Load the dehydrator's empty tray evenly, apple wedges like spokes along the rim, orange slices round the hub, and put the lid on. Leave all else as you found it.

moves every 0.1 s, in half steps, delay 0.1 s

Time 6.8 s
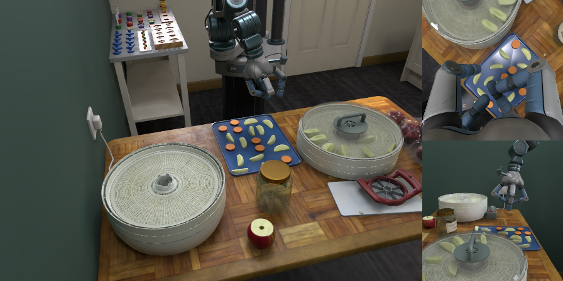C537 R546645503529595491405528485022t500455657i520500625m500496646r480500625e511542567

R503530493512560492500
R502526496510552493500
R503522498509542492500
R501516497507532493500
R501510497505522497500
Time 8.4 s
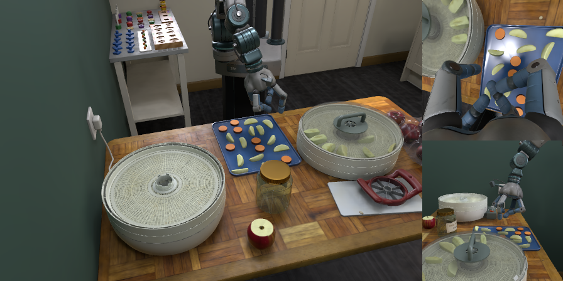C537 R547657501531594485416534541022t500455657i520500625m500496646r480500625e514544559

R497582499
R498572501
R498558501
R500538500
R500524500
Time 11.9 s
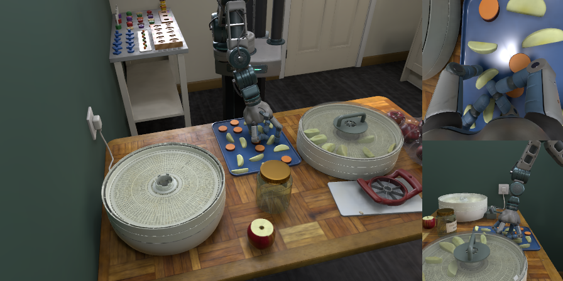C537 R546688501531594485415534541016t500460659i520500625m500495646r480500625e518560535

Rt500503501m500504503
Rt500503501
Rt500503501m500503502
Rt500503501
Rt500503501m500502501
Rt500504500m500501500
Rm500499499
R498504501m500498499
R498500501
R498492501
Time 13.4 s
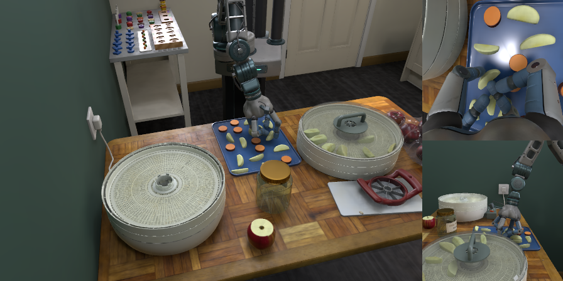C537 R546681501531594485415534541013t500465662i520500625m500497647r480500625e517556539

R500478500t500503500
R500488500m500497497
hold
hold
hold
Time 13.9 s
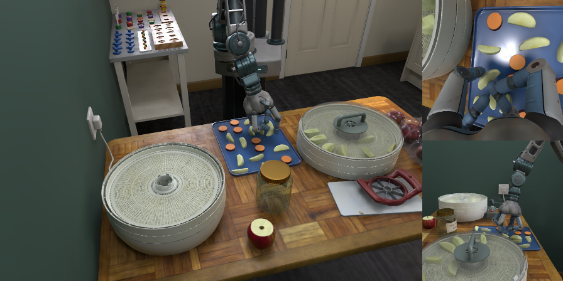C537 R546677501531594485415534541012t500465662i520500625m500497647r480500625e517553543

R505492504500498500500
R511484509500494500500
R524470520499488503500
R535458534499482506500
R550446548497474507500
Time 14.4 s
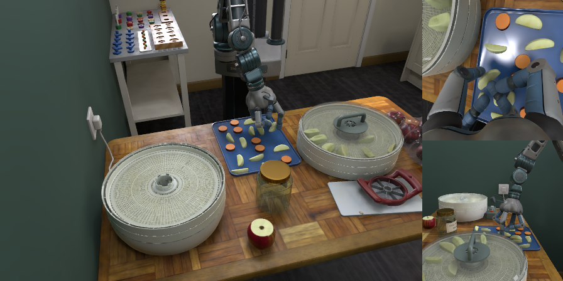C537 R550672504530594487413533535012t500465662i520500625m500497646r480500625e518550546

R560438556496468508500
R566434561497466507500
R567434563497466507500
R562440559497466507500
R556448554499468506500e498490550
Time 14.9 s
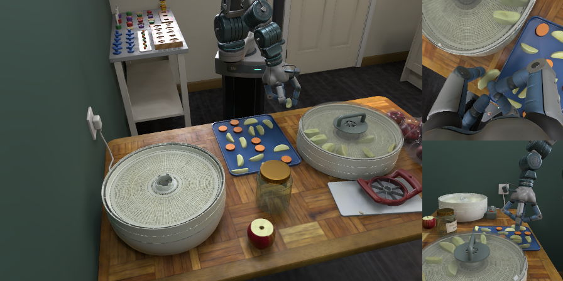C537 R565656519527596491404528508012t500465662i520500625m500497646r480500625e523542566

R548458545501474504500
R538468535499480503500
R527482522501486502500
R516492513501492502500
R507498507
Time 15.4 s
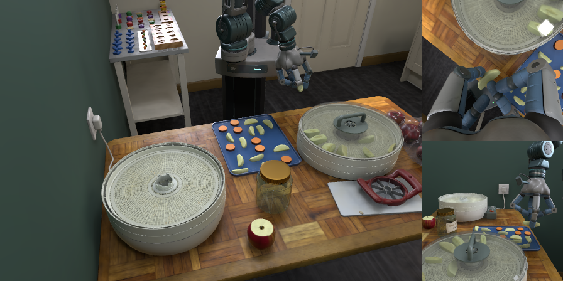C537 R576648529525597496404525489012t500465662i520500625m500497646r479500625e523540575

hold
hold
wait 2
B500500494
B500500483
B500500470
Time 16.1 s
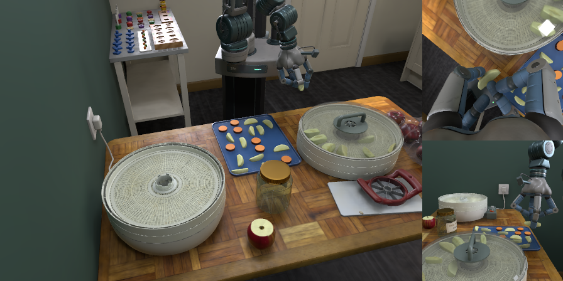C537 R576647530525597496404525489012t500465662i520500625m500497646r480500625e523540575

R497500499 B500500458
R497500499 B500500448
R497500499 B500500440
R497500499 B500500434
B500500428
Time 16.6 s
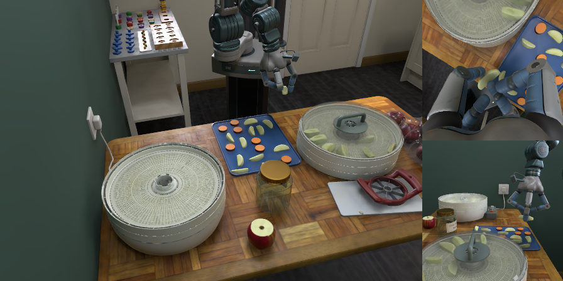C537 R557648523524597492403525505012t500465662i520500625m500497646r480500625e513540577

B500500424
B500500422
B500500423
B500500425
B500500429
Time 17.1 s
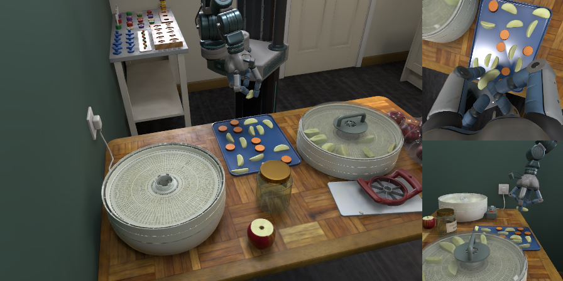C537 R525648520521597485408525532012t500465662i520500625m500497646r480500625e498540585

B500500435
B500500443
B500500453
B500500464
B500500475
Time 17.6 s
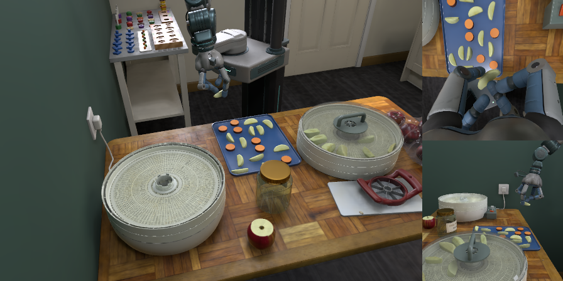C537 R498648525517597481418525552012t500465662i520500625m500497646r480500625e487540594

R502500499 B500500487
R503500498 B503500496
B510500501
R500500500 B521500501
B533500501
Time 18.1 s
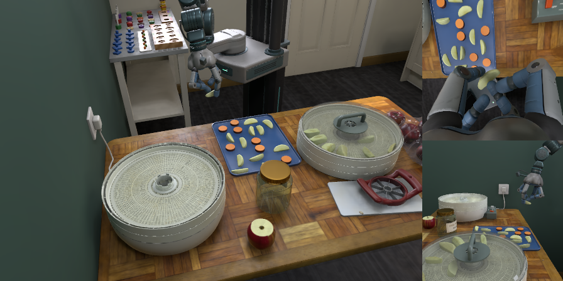C537 R492647525516597480421525556012t500465662i520500625m500497646r479500625e484540595

B543500501
B551500501
B558500500
B563500500
B565500501
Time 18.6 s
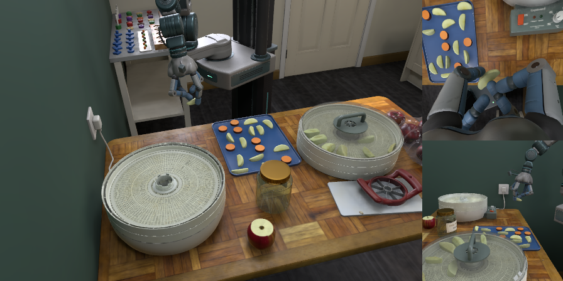C537 R473647511516597480421525556012t500465662i520500625m500497646r479500625e465540580

B565500501
B564500501
B561500500
B555500500
B547500500
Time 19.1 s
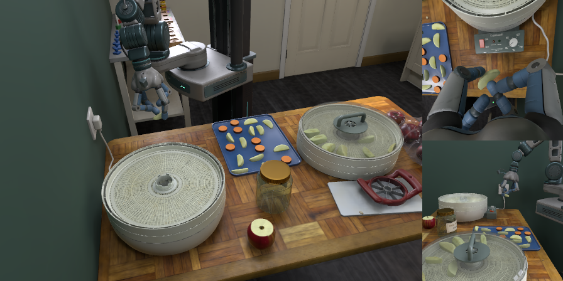C537 R446648489516597480421525556012t500465662i520500625m500497646r480500625e437540558

B538500500
B527500500
B516500500
B506500501
B501500506
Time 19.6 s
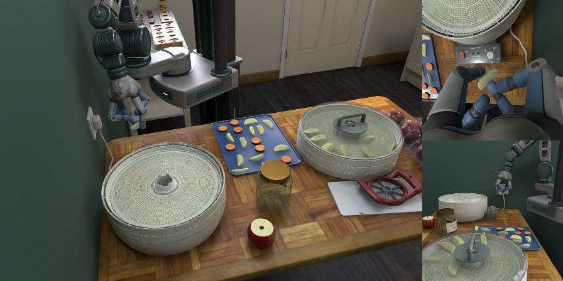C537 R431648477516597480421525556012t500465662i520500625m500497646r480500625e423540546

B499500515
B499500525
R502500499 B500500534
B500500542
B500500549
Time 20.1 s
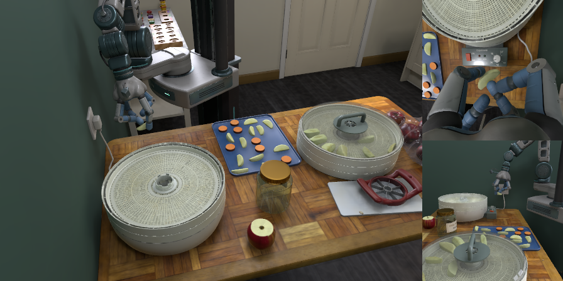C537 R439647475517597481417525550012t500465662i520500625m500497646r479500625e425540543

B500500556
B500500562
B500500568
B500500572
R502500499500498500500 B500500577
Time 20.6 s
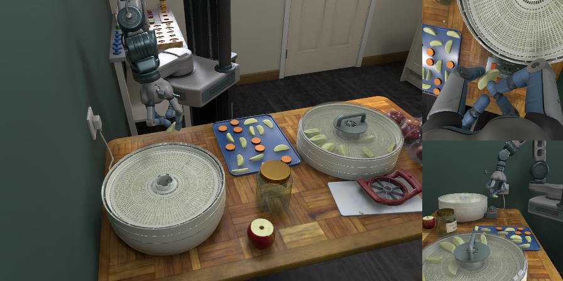C537 R464648471521597485408525531012t500465662i520500625m500497646r480500625e436540535

B500500580
B500500581
B500500582
B500500582
B500500581
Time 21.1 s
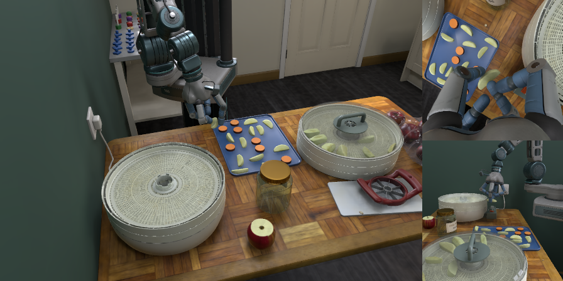C537 R498648475524597493403525502012t500465662i520500625m500497646r480500625e453540528

B500500578
B500500574
B500500570
B500500565
B500500558
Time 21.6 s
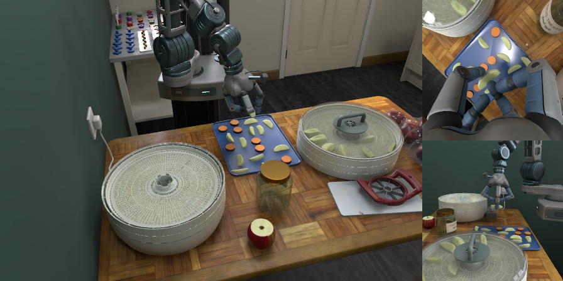C537 R529648488525597500407525474012t500465662i520500625m500497646r480500625e470540526

B500500551
R497500499 B500500544
B500500536
B500500527
B500500518
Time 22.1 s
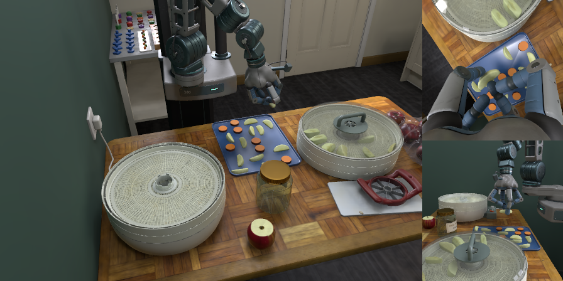C537 R546648501525597505413525457012t500465662i520500625m500497646r480500625e481540527

R499498498500502500500 B500500509
hold
hold
hold
R499500498
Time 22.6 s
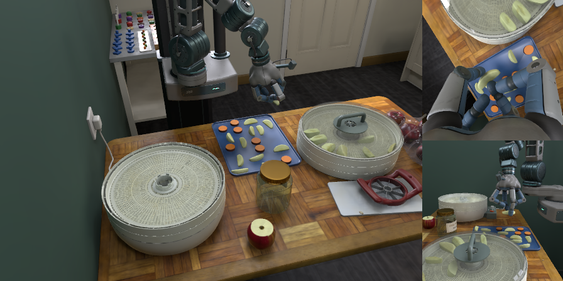C537 R549647504525597505414525455012t500465662i520500625m500497646r479500625e483540528

R492498496
R480496489
R463494477
R446494467
R425496454503500501500
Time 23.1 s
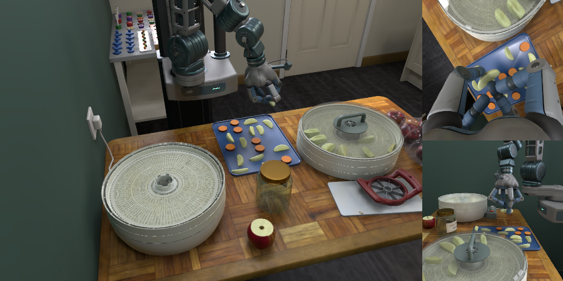C537 R543647500525597505414524455012t500465662i520500625m500497646r479500625e480540528

R411496447
R406496443501498502500
R405498442501498502500
R405500442
R403500440501500502500
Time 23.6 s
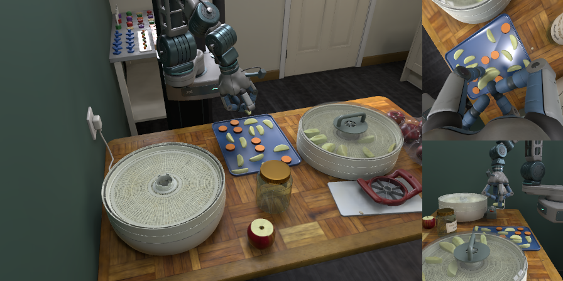C537 R520646486524597507415525454012t500465662i520500625m500497646r479500625e469540527

R403498440501500502500
R405498442502500503500
R405500442
R403502440501500502500
R403502440501500502500
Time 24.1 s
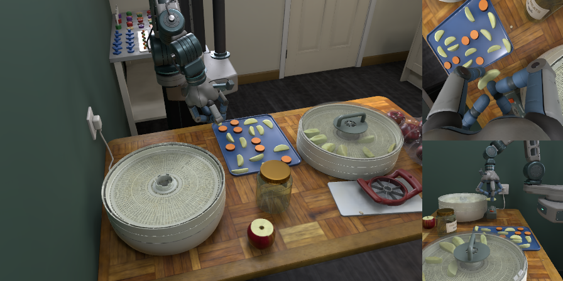C537 R495645470523597508414524454012t500465662i520500625m500497646r480500625e461541520

R403500440501500502500
R405500442501500502500
R405502442501500502500e456520457
R403504440501500502500
R405502442501498502500
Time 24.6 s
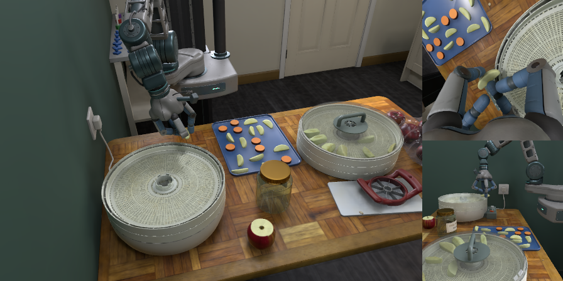C537 R469646455523597510414525454012t500465662i520500625m500497646r480500625e451545509

R412502446
R420504450
R433506459501500502500
R449504467
R468504478
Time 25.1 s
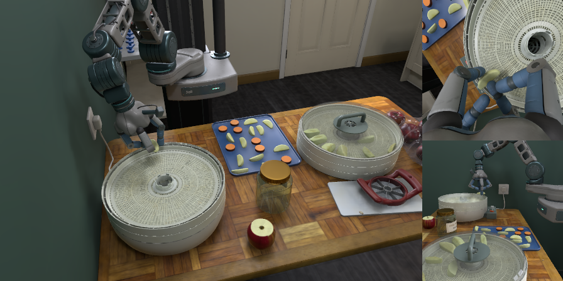C537 R448647442522597512415525454012t500465662i520500625m500497646r480500625e441552498

R480504489
R491502494
hold
hold
hold
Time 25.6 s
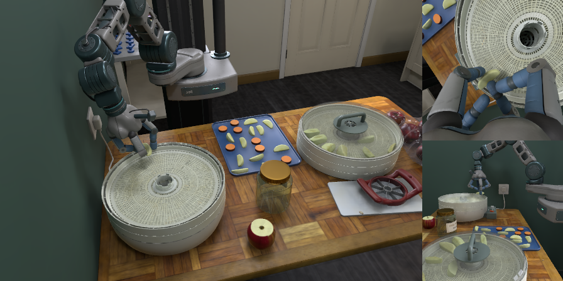C537 R444647439522597512415525454012t500465662i520500625m500497646r479500625e439555495

R500508500
R499516498
R496526498
R496534498498500501500
R499536498
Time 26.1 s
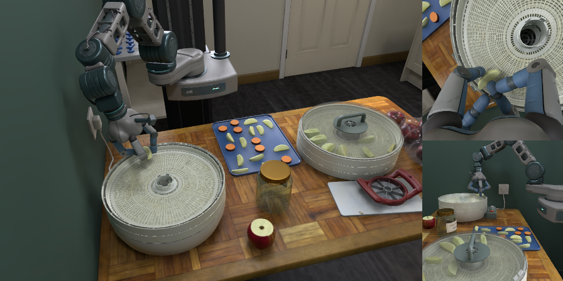C537 R444651439522597512415524454012t500465662i520500625m500497646r480500625e439556494

R500530500
R500520500
R500512500
hold
Rm500499500
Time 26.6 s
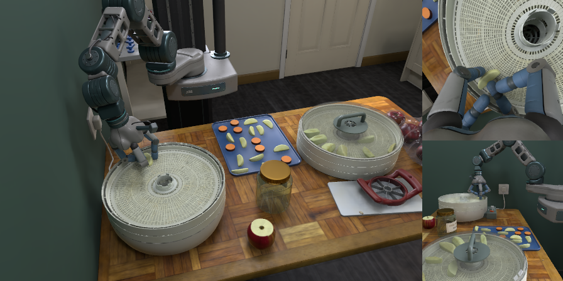C537 R444657439521597511415524454012t500465662i520500625m500497646r480500625e439557492

Rm500498500
hold
hold
R500504500m500497498
Rm500496497
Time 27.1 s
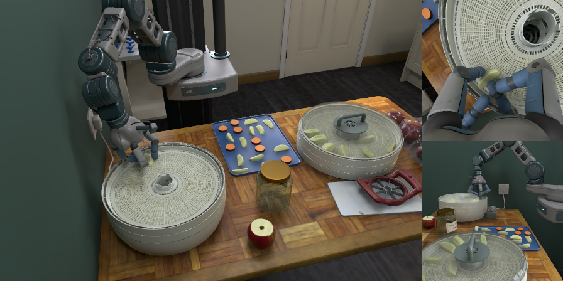C537 R444657439522597511415524454012t500465662i520500625m500497648r480500625e438558492

Rt500497499
hold
Rt500497499
Rt500497499m500498498
Rt500497499m500500499
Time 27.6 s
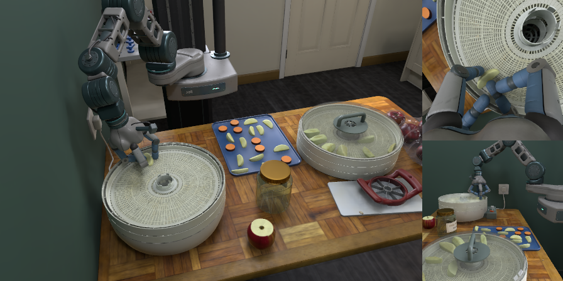C537 R444657439521597511415524454013t500462661i520500625m500495646r479500625e438558492

Rt500496499m500501500
Rt500494500m500502501
Rt500496499
Rt500497499m500501501
Rt500497499
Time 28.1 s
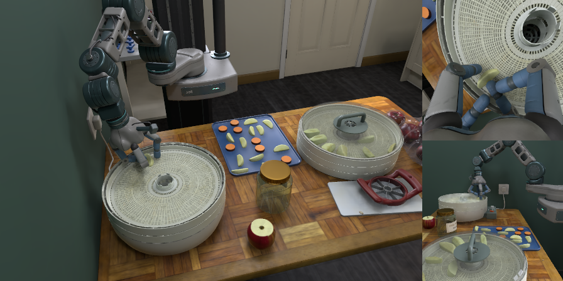C537 R444657439521597511415524454021t500456660i520500625m500496646r480500625e439557492

Rt500498499
Rt500499498
hold
Rt500501499
R501490502
R504480502
R519466506499500503500
R537456511498500504500
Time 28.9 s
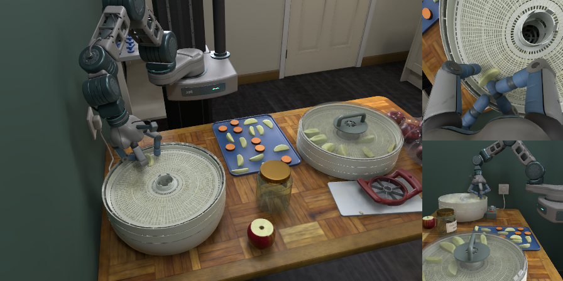C537 R444655439521597511415524454022t500455658i520500625m500496646r479500625e439557493

R565456521496498508500
R588466530494496509500e552462547
R601480535493496512500e556466547
R604490535493496512500
R606500534492496513500
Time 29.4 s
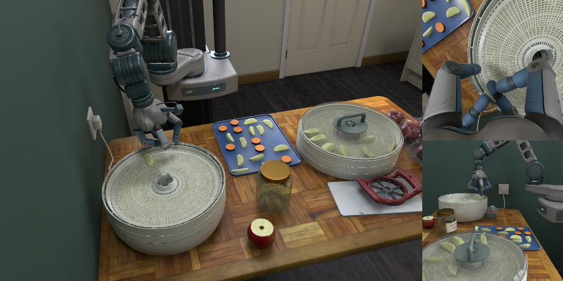C537 R462646445514599507414515451022t500455658i520500625m500496646r479500625e450548503

R609508535492496513500
R607514536493496512500
R604518535493496512500
R604520535492496513500
R606522534492496513500
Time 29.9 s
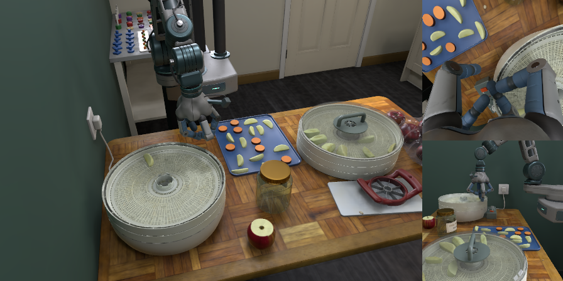C537 R489649454503600500415502448022t500455658i520500625m500496646r480500625e466544510

R604526535493496512500
R603532534493498512500
R602534532493498512500
R600538533493496512500
R599542534493496512500e591524496
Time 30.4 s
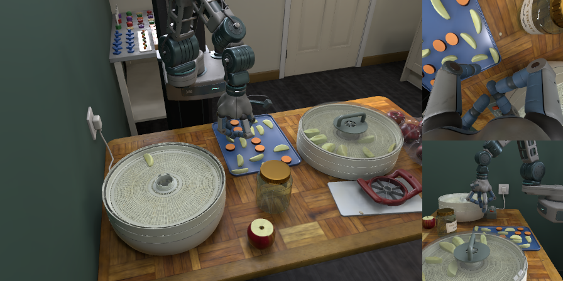C537 R516656463492599494416490446022t500455658i520500625m500496646r480500625e487545510

R596544534493496512500e594530496
R585548529492496510500
R575548524494496509500
R556546518496498505500
R538542513498500504500
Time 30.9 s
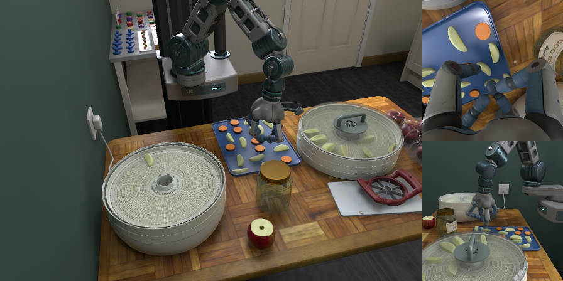C537 R539668471482598488420478444022t500455658i521500625m500496646r480500625e512553509

R519532506498500501500
R507522503
R500510500
hold
hold
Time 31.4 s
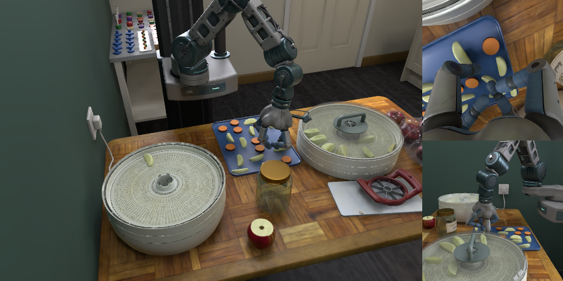C537 R544676473480597487421476444022t500455658i520500625m500496646r480500625e520558509

hold
R501506502
R501514502
R503522501500498500500
R502524499
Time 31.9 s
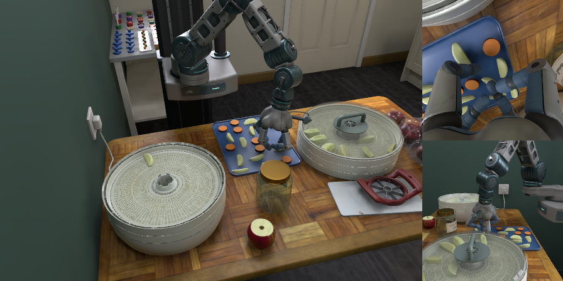C537 R544677473480597487421476444022t500455658i520500625m500496646r480500625e521558508

R500520500
R501512502
R499506506
R500502510
R497500521
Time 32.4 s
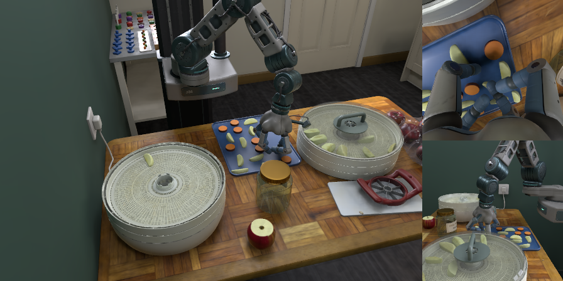C537 R545681473480597486421476444022t500455658i520500625m500496646r480500625e523561507

R496498534
R497498541
R496500544
R495500542
R495500542
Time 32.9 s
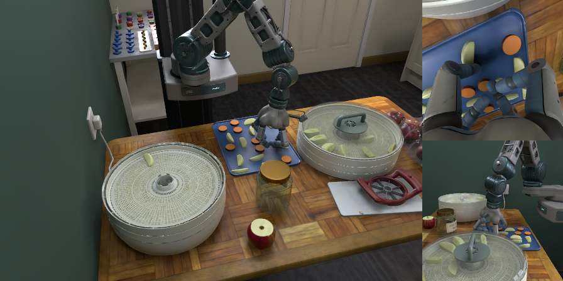C537 R544681483480597486421476444022t500455658i520500625m500496646r479500625e523558512

R498500536
R498500528
R498500518
R499498513
R501492504
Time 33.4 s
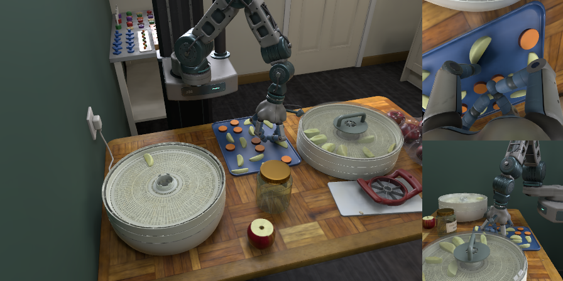C537 R543681490480597486421476444022t500455658i520500625m500496646r480500625e523556516

R500486500
R499482498
R501482497502500499500
R505486497504500495500
R508492497506498491500
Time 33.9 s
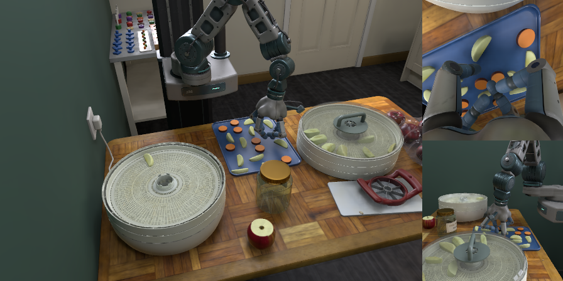C537 R543677490481597487421477443022t500455658i520500625m500496646r479500625e521554517

R511496495511498485500
R512498497516496482500
R517500496519496478500
R521502495521496474500
R521504495522496473500
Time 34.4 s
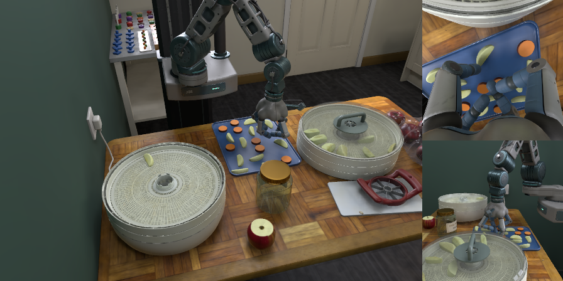C537 R547677490497600499420497439022t500455658i520500625m500496646r480500625e514553512

R520506494523496470500
R518506495521496471500
R517508496519496475500
R515510497515496480500
R511510498511498485500
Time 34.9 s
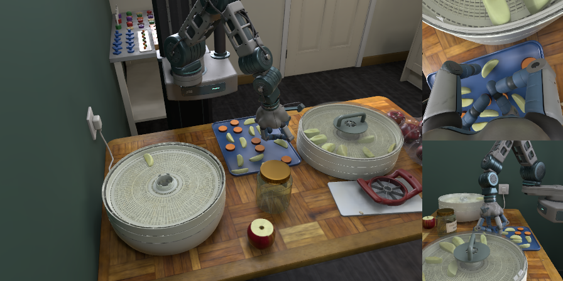C537 R553678489519597517426526438022t500455658i520500625m500496646r480500625e507556502

R506508498507500488500
R504506499504500492500
hold
hold
R500500500
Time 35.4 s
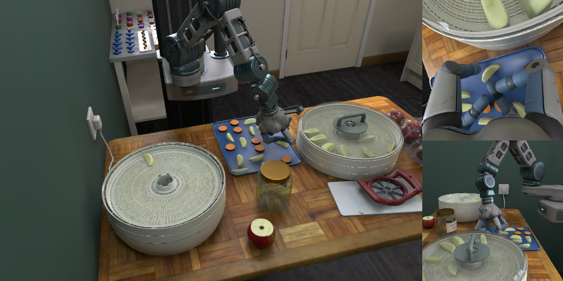C537 R555680489526594522428534439022t500455658i520500625m500496646r480500625e506559497

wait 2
R502504499500496500500
R502508499500492500500
R503512498500490500500
R505516497500488500500
R503524498
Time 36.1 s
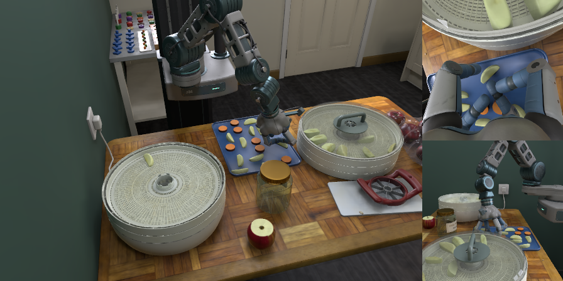C537 R555682489525594524432534436022t500455658i520500625m500496646r480500625e507561496

R502530499500496500500
R499526498
R499516498
R500508500
hold
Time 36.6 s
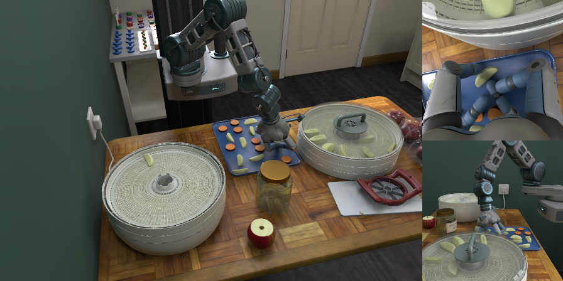C537 R555688488524594525434534433022t500455658i520500625m500496646r480500625e510565493

hold
Rm500501501
Rm500502502
Rt500503501
hold
Rt500503501m500503502
Rt500503501
Rt500503501
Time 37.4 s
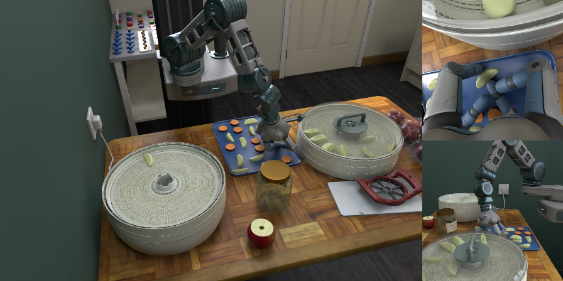C537 R555688488524594524434534433018t500458659i520500625m500496646r480500625e510565493

Rt500503501m500504503
Rt500503501
Rt500503501
Rt500503501
Rt500503501m500503502
Rt500503501m500502501
Rt500504501m500501501
Rt500505500m500499500
